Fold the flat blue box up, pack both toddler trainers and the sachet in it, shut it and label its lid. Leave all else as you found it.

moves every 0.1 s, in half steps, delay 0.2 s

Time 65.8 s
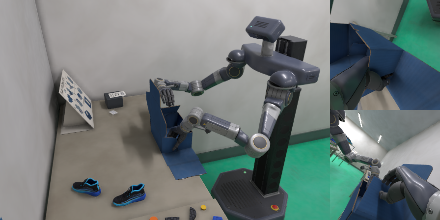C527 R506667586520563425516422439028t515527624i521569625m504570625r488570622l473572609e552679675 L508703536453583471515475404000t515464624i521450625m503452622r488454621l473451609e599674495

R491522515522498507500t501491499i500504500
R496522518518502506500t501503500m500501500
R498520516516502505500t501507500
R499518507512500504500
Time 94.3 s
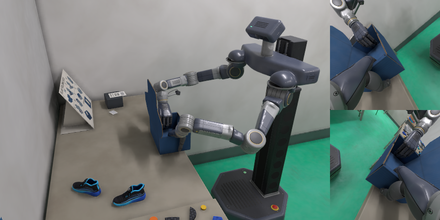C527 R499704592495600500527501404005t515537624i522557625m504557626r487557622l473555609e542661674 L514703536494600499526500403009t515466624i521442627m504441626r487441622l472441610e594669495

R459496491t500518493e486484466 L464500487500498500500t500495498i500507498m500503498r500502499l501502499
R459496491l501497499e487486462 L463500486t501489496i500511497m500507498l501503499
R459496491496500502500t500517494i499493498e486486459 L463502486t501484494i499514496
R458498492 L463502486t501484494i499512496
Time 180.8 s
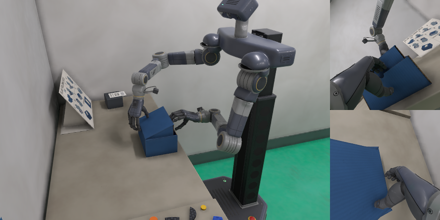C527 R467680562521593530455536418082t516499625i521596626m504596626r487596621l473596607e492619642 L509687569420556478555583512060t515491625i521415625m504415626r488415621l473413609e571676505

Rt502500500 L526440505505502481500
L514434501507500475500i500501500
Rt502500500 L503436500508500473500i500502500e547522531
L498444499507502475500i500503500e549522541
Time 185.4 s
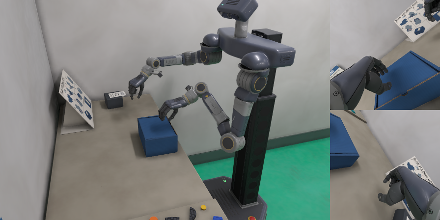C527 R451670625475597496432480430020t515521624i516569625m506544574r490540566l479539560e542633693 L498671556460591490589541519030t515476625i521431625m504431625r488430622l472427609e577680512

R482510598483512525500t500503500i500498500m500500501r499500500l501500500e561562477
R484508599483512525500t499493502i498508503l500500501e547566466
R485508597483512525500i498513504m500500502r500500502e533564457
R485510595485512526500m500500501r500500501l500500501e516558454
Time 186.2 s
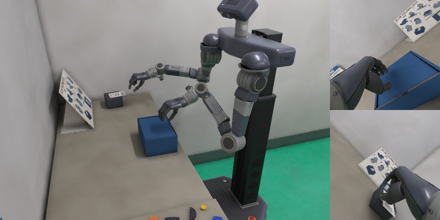C527 R442674668439577480436438454016t515525625i515568626m506544574r490540566l479539560e564659681 L498671556460591490589541519031t515476625i521431625m504430625r488430622l472427609e577680512

R487538553485512526500
R488548539482514526500
R488554529482514526500
R489556524485514526500
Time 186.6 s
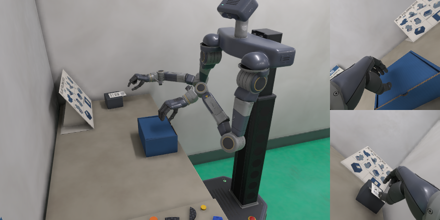C527 R438679685424561477447421469016t515525625i515568626m506544574r490540566l479539560e557667673 L498671556460591490589541519031t515476625i521431625m504430625r488430622l472427609e577680512

R492540517488510519500
R498518506
R502500501499502502500
hold
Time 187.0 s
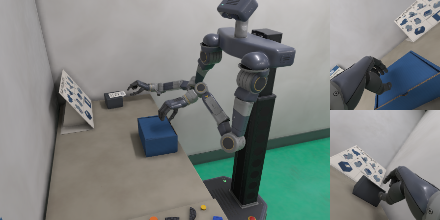C527 R435690690412543478460410484016t515525625i515568626m506544574r490540566l479539560e547669667 L498671556460591490589541519031t515476625i521431625m504430625r488430622l472427609e577680512

R504498498
hold
hold
R502498497 L500498497
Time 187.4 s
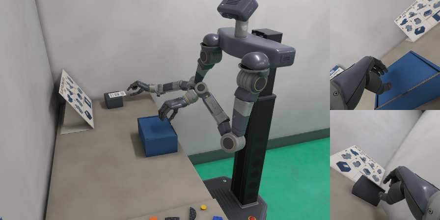C527 R435690691412542478461409485016t515525625i515568626m506544574r490540566l479539560e547669666 L498671556460591490589541519031t515476625i521431625m504430625r488430622l472427609e577680512

hold
hold
R500498497501500498500
R489496491504500495500
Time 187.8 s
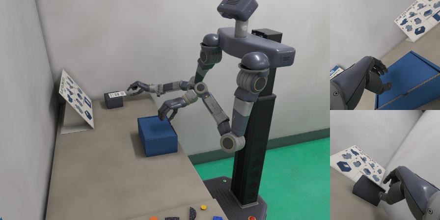C527 R435691690412542478461409485016t515525625i515568626m506544574r490540566l479539560e547669666 L498671556460591490589541519031t515476625i521431625m504430625r488430622l472427609e577680512

R478494486505500491500e489500494
R472496484503500492500
R471498485504500495500
R471496488
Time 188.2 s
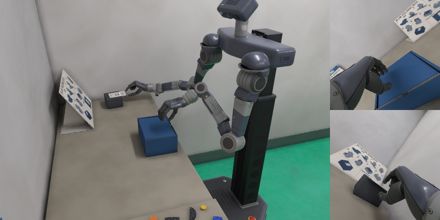C527 R431690688414546479456412483016t515525625i515568626m506544574r490540566l479539560e546669666 L498670556460591490589541519031t515476625i521431625m504430625r488430622l472427609e577680512

R474496488
R486498492
hold
L504500498
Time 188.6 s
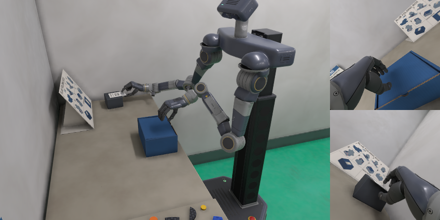C527 R425691686415548479455413482016t515525625i515568626m506544574r490540566l479539560e541668665 L498671556460591490589541519031t515476625i521431625m504430625r488430622l473427609e577680512

hold
hold
hold
R501496498
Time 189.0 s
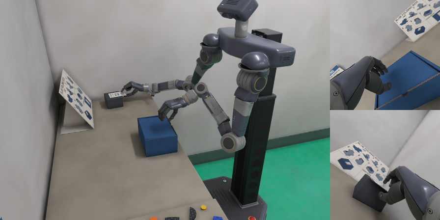C527 R425690686415548480455412482016t515525625i515568626m506544574r490540566l479539560e541667665 L498671556460591490589541519031t515476625i521431625m504430625r488430622l472427609e577680512

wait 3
Rt500506500i500495500
hold
Rt500506500i500494500
Rt500505500i500494500
Rt500505500i500494500
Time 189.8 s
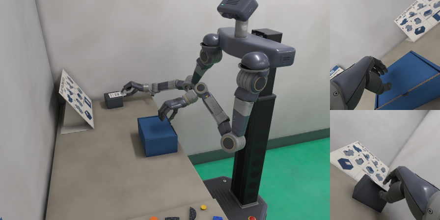C527 R424690686415548480455412482011t515529625i515565626m506544574r490540566l479539560e541667665 L498671556460591490589541519031t515476625i521431625m504430625r488430622l472427609e577680512

Rt500505500i500494500
Rt500505500i501494500
Rt500505500i501494500
Rt500505500i501494500
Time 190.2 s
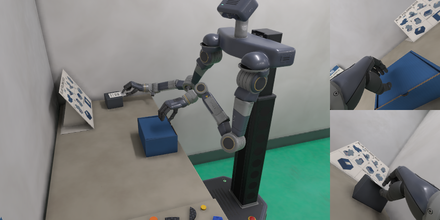C527 R424690686415548480455412482000t515535625i516558626m506544574r490540566l479539560e541667665 L498671556460591490589541519031t515476625i521431625m504430625r488430622l472427609e577680512

Rt500505500
Rt500504498i500495498
Rt501509496i501490496m500500498r500500498l500500498
Rt502514494i503486494m500500497r500500497l501500497
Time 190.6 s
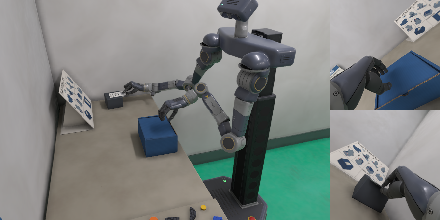C527 R425690686415548480455412482000t515538625i516554626m506544574r490540566l479539560e541667665 L498671556460591490589541519031t515476625i521431625m504430625r488430622l472427609e577680512

Rt502515494i503486494m500500497
R506498499m500500497r500500497l501501497
R513494500m500500497r500500497
R520482500m500500497l500500498
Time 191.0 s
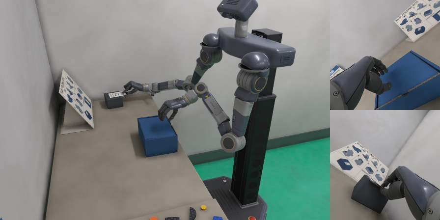C527 R424690686414547480456412482000t516539624i518551626m506544571r490540563l479539557e540667665 L498671556460591490589541519031t515476625i521431625m504430625r488430622l472427609e577680512

R528462504t500512496i500485494m500500497r500500497l500500498 L504498498500500500500
R523438500
R511418496m500500497r500501497l500501498e532502515
R501406488e525494520
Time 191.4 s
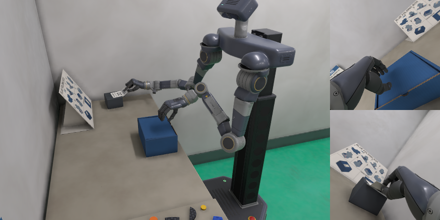C527 R428684687415548480455413482000t515542623i516552626m506544568r490540560l479540554e545669665 L498671556460591490589541519031t515476625i521431625m504430625r488430622l472427609e577680512

R496400482t503510496m500500497r500501498l500501498e515490519
R496420482
R500460490
Ri503485494m500501498r500501499l500501499
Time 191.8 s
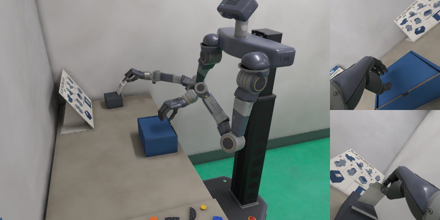C527 R428664684415548480455413482000t515542623i516552626m506544565r490541557l478541552e551669669 L498671556460591490589541519031t515476625i521431625m504430625r488430622l472427609e577680512

hold
hold
Rr499502499 B500503498
B498511491
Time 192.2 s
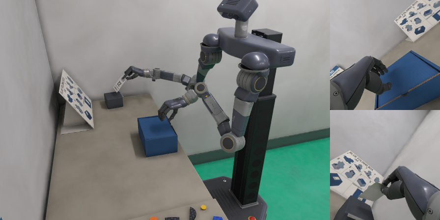C527 R428661684415548480455413482000t516542623i518551626m506545563r490542556l478542551e551668670 L498671556460591490589541519031t515476625i521431625m504430625r488430622l472427609e577680512

B496522482
B495533473
B494543465
B493551458
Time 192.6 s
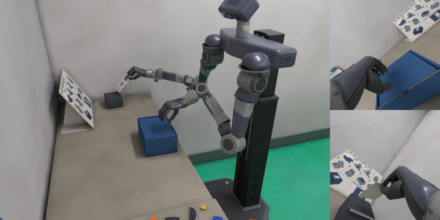C527 R434662685414548483454413484000t516542623i519551626m506545562r490543556l478542551e556668666 L499671554460591491590541516031t515476625i521431625m504430625r488430622l473427609e578680508

B492557453
B492561450
B492563448
B493563448
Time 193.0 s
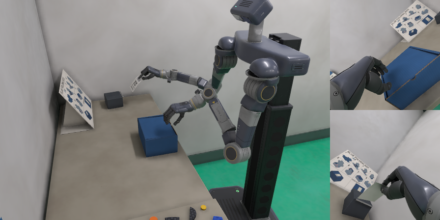C527 R459661683412548495453412490000t516542623i519551626m506545562r490543556l478542551e575668651 L506671545459591497591541504031t515476625i521431625m504430625r488430622l472427609e577680491

B493561449
B493557453
B493550458
B494542465
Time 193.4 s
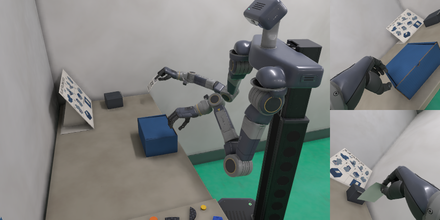C527 R487661678413548509452412497000t516542623i519551626m506545562r490543556l478542551e597668628 L512671534459591503591541489031t515476625i521431625m504430625r488430622l472427609e573680469

Rt503510496i501485493 B495533472
B496523481
B498511491
Ri495485493
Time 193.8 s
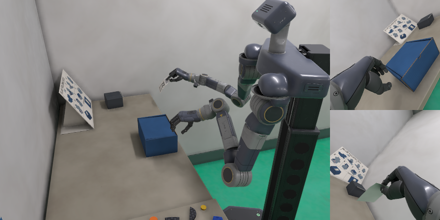C527 R504661672414548518452412502000t518542623i523551626m506545562r490543556l478542551e610668610 L514671527460591508589541480031t515476625i521431625m504430625r488430622l472427609e568680455

hold
hold
Rt504510497i498485493
R503494492500500500500
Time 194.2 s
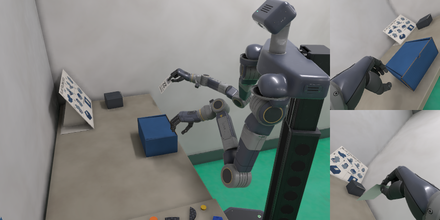C527 R505662673414548518452413503000t516542623i520551625m506545562r490543556l478542551e611668607 L514671527460591508589541479031t515476625i521431625m504430625r488430622l472427609e567680453

hold
Ri494485493
Rt503511496
hold
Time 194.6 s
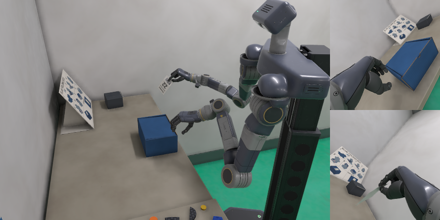C527 R506661672414548518452413503000t519542624i527549625m506545562r490543556l478542551e611668607 L515671526460591508589541479031t515476625i521431625m504430625r488430622l472427609e567680453

Ri499486493
R498494470500498500500 L488498503496504492500
R490492429500494500500i502488495 L464496510492512481500
R485492402501492498500e519524459 L449494516489518471500
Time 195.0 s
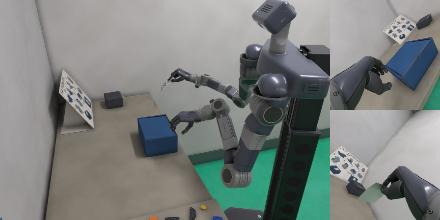C527 R506661672414548518452413503000t515541623i517551625m506545562r490543556l478542551e611668607 L514671527461592508589540479031t515476625i521431625m504430625r488430622l473427609e567680453

R484490397501492498500e521522460 L447494519489518469500
R486490398500490500500e515520461 L448492521489518471500
R486490398498490499500i501486494 L450492522489518471500
R486490398500490497500e500522452 L450494522489518471500
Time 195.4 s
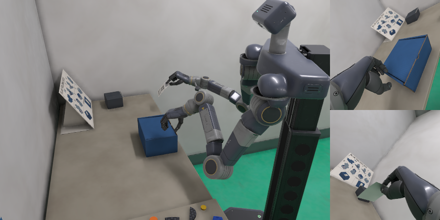C527 R502660651414549513451413500000t516542623i518552625m506545562r490543556l478542551e615673598 L504670531481598503592518465031t515476625i521431625m504430625r488430622l473427609e550672457

R486490398501490498500e484528439 L448494521491518470500
R485490399500490500500e481526437 L447494519491518470500
R483490398500490500500e481522437 L450496519489518471500
R486490398501492498500e482516438 L466496514493514479500
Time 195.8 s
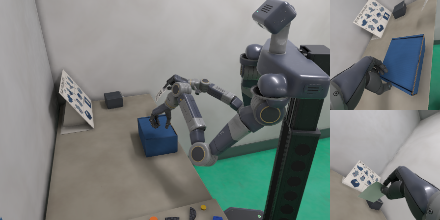C527 R499658631414550508450414497000t515542623i517552625m506545562r490543556l478542551e615678587 L494669535502600496588497453031t515476625i521431625m504430625r488430622l473427609e536661463

R487492399500492497500 L486496505
R486490398498490499500
R486490398500490500500 L502500497
R486490398501492498500
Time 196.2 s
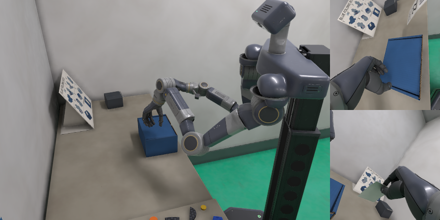C527 R494657606414551501449414494000t515542623i517552625m506545562r490543556l478542551e611682572 L487668539516598489581481445031t515476625i521431625m504430625r488430622l473427609e529652468

R484492397501490498500 L501500498
R485492399501490498500
R486490401500492500500
R489506410498492499500
